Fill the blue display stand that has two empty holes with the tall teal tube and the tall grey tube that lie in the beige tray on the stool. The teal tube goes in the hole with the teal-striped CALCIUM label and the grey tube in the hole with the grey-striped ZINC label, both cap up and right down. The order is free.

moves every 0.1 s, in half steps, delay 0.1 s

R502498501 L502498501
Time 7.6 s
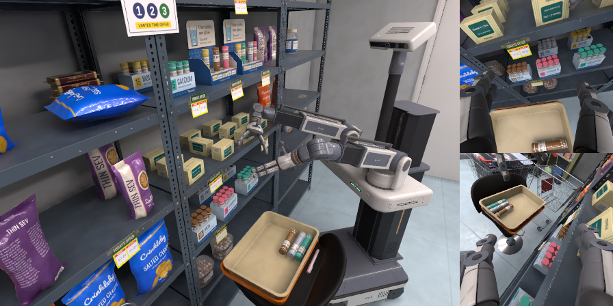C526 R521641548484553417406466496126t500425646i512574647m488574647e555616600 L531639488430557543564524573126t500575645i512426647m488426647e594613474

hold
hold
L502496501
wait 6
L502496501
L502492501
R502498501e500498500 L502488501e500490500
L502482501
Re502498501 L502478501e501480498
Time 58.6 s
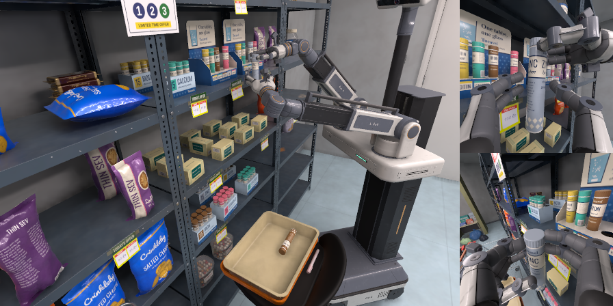C526 R523534543411512457457508590023t500478629i512518630m488518631e595542577 L524548539480466592598501521041t500530645i512471646m488471647e560575490

L508508469
L515518446
L523530427
R500486506498500499500 L536542422
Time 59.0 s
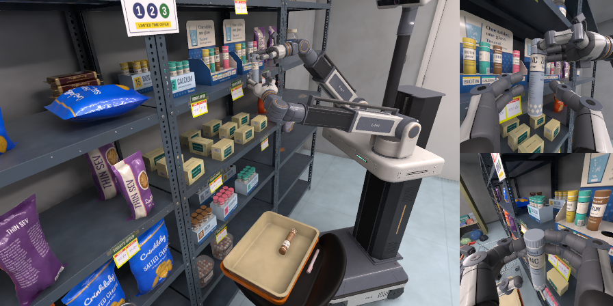C526 R523534543411512457457508590023t500478629i512518630m488518631e595542577 L527553528480466592598501521041t500530645i512471646m488471647e563578481

R492470514494500498500 L549554431
R483454526491500496500 L556562445
R474438537488500497500 L558562457
R468436543489500500500 L549552468
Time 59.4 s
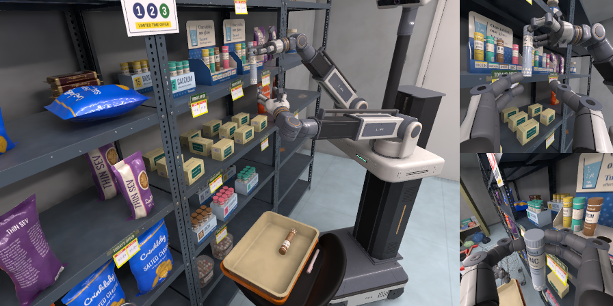C526 R519525548411511456457514589023t500478629i512518630m488518631e591535581 L538566515480466592598500522041t500530645i512471646m488471647e573590470

R463446545492500503500 L537538478
R463460545496502505500 L522520487
R464472542498502506500 L510506496
R467482534500500506500
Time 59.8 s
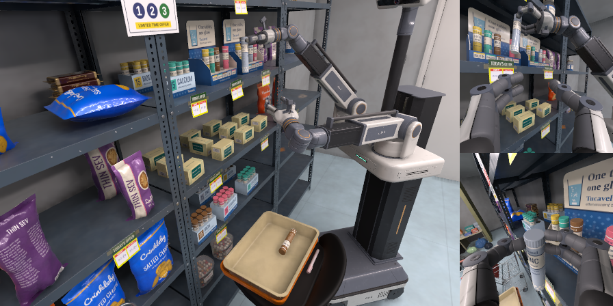C526 R510516557410507456458516589023t500478629i512518630m488518631e583528588 L543572511480466592598501521041t500530645i512471646m488471647e578594468

R471488529502500505500
R474492526504502506500
R475494525
R476494523503500503500
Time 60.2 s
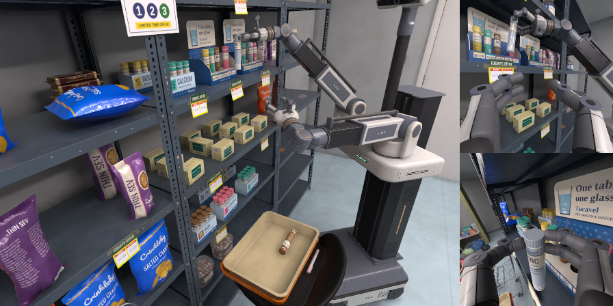C526 R504514563410505457457513590023t500478629i512518630m488518631e577528592 L543572511480466592598501521041t500530645i512471646m488471647e577594468

R476494523506500502500
R478496523506500502500
R478496523506500500500 L502498501
R477496521506502500500
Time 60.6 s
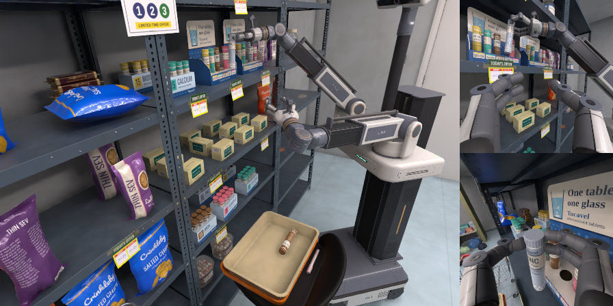C526 R498514568410506457457509590023t500478629i512518630m488518631e572527596 L543572511480466592598501521041t500530645i512471646m488471647e577594468

R477496519505502498500
R477496519505500498500
R477496519505500498500
R477498519506500496500
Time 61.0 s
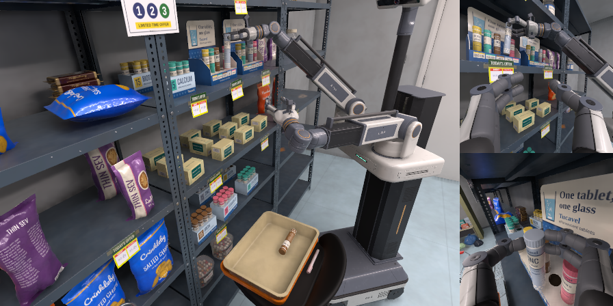C526 R492514572410509457458505590023t500478629i512518630m488518631e567524599 L543572511480466592598501521041t500530645i512471646m488471647e577594468

R477498519506500496500
R478498517506502496500
R479500515507502494500
R485500511506500496500
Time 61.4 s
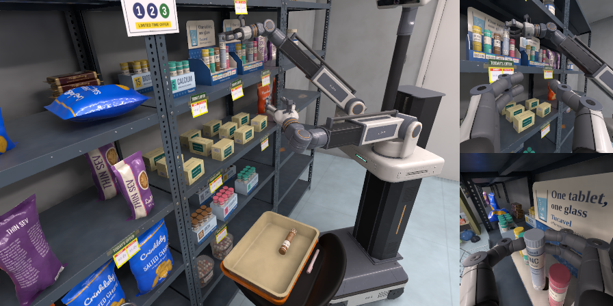C526 R487515575410515459458503591023t500478629i512518630m488518631e561521601 L543572511480466592598501521041t500530645i512471646m488471647e577594468

hold
R501496503
R504496501
hold
hold
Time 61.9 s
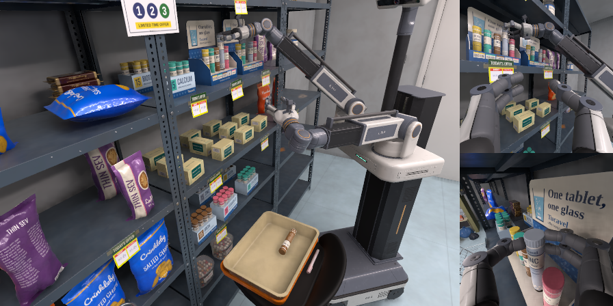C526 R486515576410515458458502591023t500478629i512518630m488518631e560521602 L543572511480466592598501521041t500530645i512471646m488471647e577594468

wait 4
Rt500510496i500490495m500490495 L504496501
R504496500
L504498501
hold
R504496501
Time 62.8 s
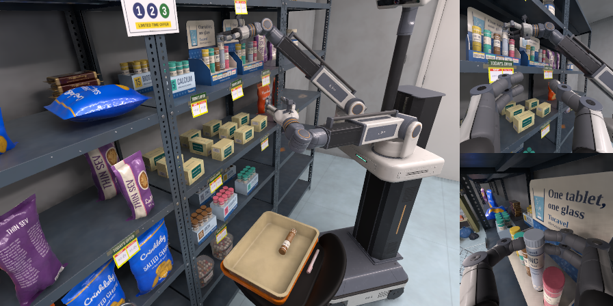C526 R486515576410515458458502591023t500478630i512518630m488517630e560521602 L543572511480466592598501521041t500530645i512471646m488471647e578594468

hold
R501496503
R499498504
R501502503
R504504501
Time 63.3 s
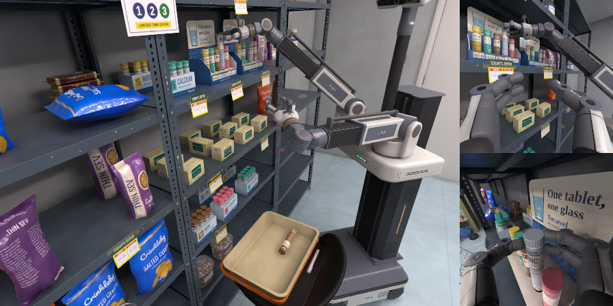C526 R485515576410515458458502591023t500478630i512518630m488517630e560521602 L543572511480466592598501521041t500530645i512471646m488471647e578594468

R504504501
R502504501
R502506501
R504506501
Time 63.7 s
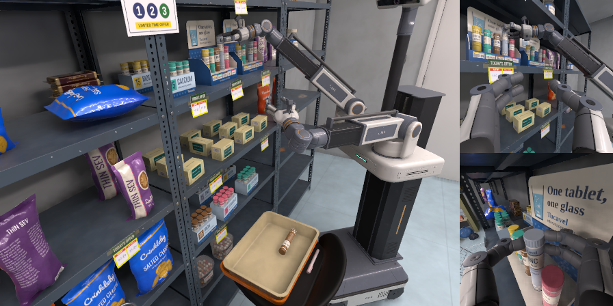C526 R485517576410515458458502591023t500478630i512518630m488517630e560523602 L543572511480466592598501521041t500530645i512471646m488471647e578594468

R504502501
hold
hold
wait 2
R504506501
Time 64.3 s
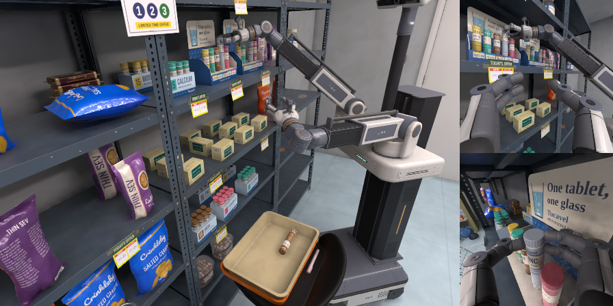C526 R485518576410515458458502591023t500478630i512518630m488517630e560523602 L543572511480466592598501521041t500530645i512471646m488471647e577594468

R504516501
R504520501
R504520500
R504520500
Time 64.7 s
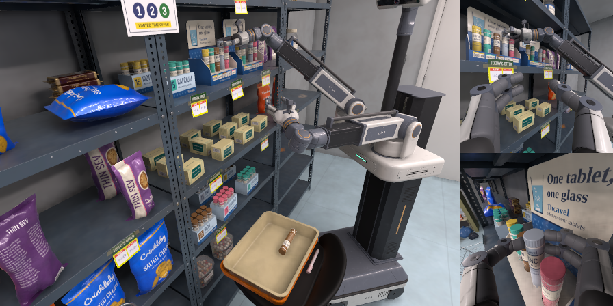C526 R485522576410515459458502591023t500478630i512518630m488517630e560527602 L543572511480466592598501521041t500530645i512471646m488471647e578594468

R504520500499500502500
R504520501
R504516501
R504508501
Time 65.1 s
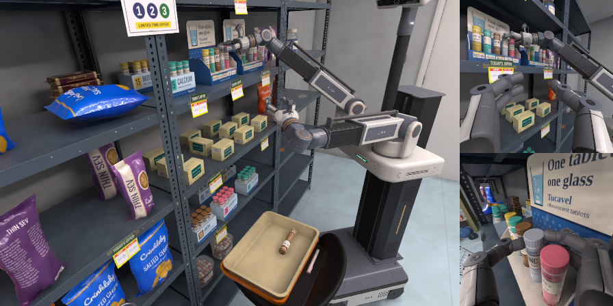C526 R486527576410514458458502591023t500478630i512518630m488517630e561532602 L543572511480466592598501521041t500530645i512471646m488471647e578594468

hold
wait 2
Rt500506498i500495498m500495498
Rt500501500i500499500m500499500
Rt500498500i500501500m500501500
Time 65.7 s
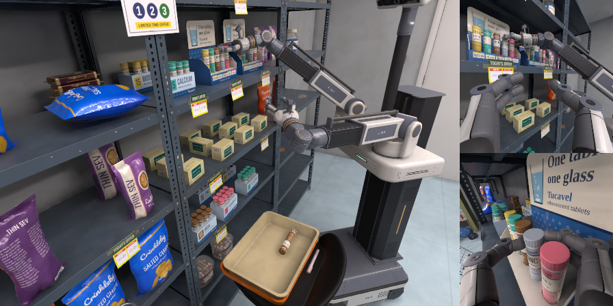C526 R486527576410515458458502591024t500477630i512518630m488518630e561533602 L543572511480466592598501521041t500530645i512471646m488471647e577594468

Rt500497500i500503500m500503500
Rt500497500i500504500m500504500
Rt500494501i500508500m500508500
Rt500497499
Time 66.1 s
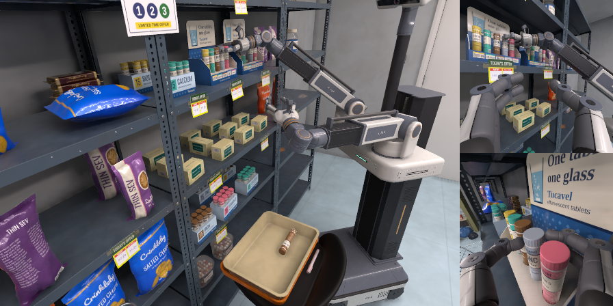C526 R486528576410515458458502591032t500473630i512522630m488522631e561533602 L543572511480466592598501521041t500530645i512471646m488471647e577594468

hold
Rt500501499
hold
R504490501
R504476501
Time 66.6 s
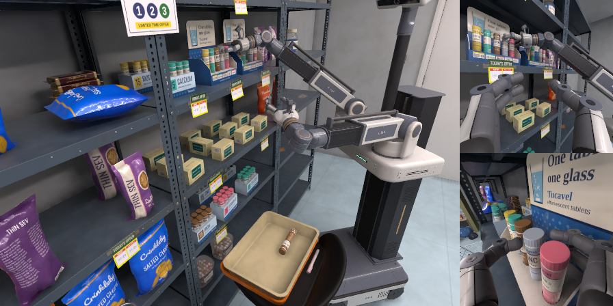C526 R486527576410515458458502591038t500472630i512527630m488527631e561532602 L543572511480466592598501521041t500530645i512471646m488471647e578594468

R504464501
R504460500501498503500
R505466498502498505500
R510472496506498507500
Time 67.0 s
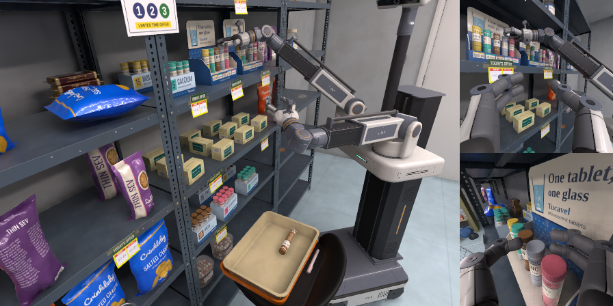C526 R486520576410514458457500591038t500472630i512527630m488527631e561526602 L543572511480466592598501521041t500530645i512471646m488471647e577594468

R519478490509498510500
R527484487508498512500
R533488483508498512500
R536492480506498511500
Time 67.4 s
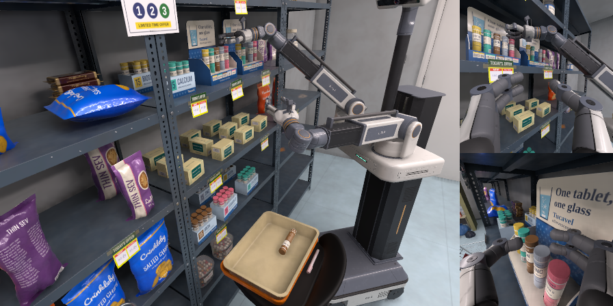C526 R491517573410509457457491590038t500472630i512527631m488527631e565526600 L543572511480466592598501521041t500530645i512471646m488471647e577594468

R539496477505500509500
R541498478504500506500
R544502477502500505500
R546506475
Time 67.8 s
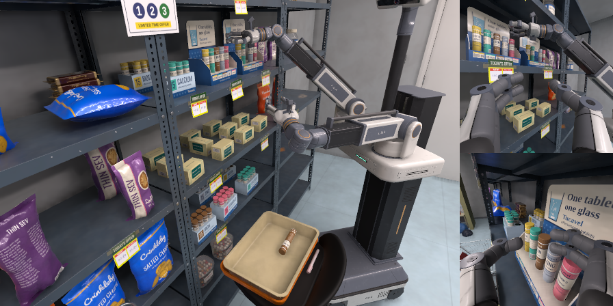C526 R499517568410506458457486589038t500472630i512527630m488527631e573529596 L543572511480466592598501521041t500530645i512471646m488471647e577594468

R553510470t500496500i500504500m500504500
R563516465498502499500
R571524462495502496500
R575530457491502490500
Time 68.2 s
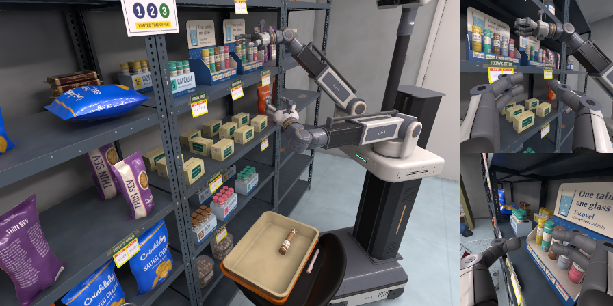C526 R512521560409506459458488590045t500469630i512530631m488530631e585533590 L543572511480466592598501521041t500530645i512471646m488471647e577594468

R575534457491500486500
R573536458490500483500
R563532467491500486500
R546522475493500491500
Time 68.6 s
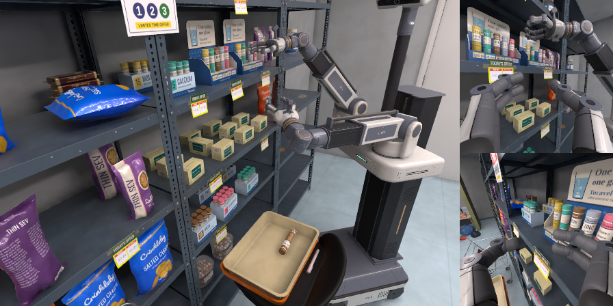C526 R527529551410513458458499591046t500468630i512531631m488531631e598538583 L543572511480466592598501521041t500530645i512471646m488471647e577594468

R527512485496500494500
hold
R504498501
hold
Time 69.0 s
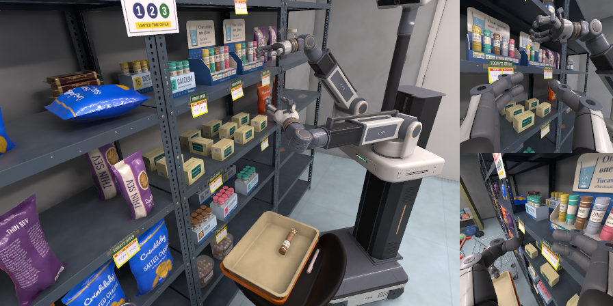C526 R530531549410514458458502591046t500468630i512531631m488531631e601539581 L543572511480466592598501521041t500530645i512471646m488471647e577594468

hold
hold
hold
hold
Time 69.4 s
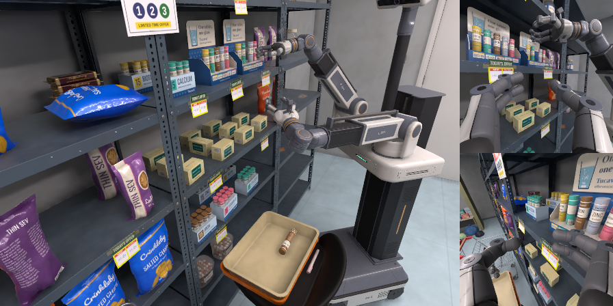C526 R530531549410514458458502591046t500468630i512531631m488531631e601539581 L543572511480466592598501521041t500530645i512471646m488471647e578594468

hold
R502498501
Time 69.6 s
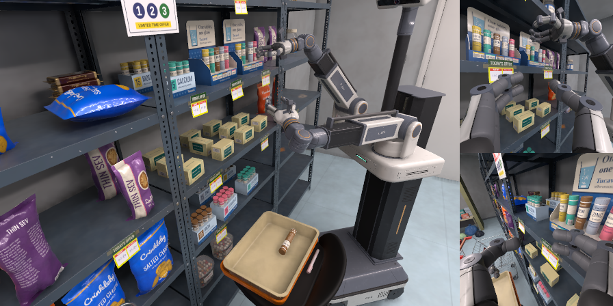C526 R530531549410514458458502591046t500468630i512531631m488531631e601539581 L543572511480466592598501521041t500530645i512471646m488471647e578594468

done
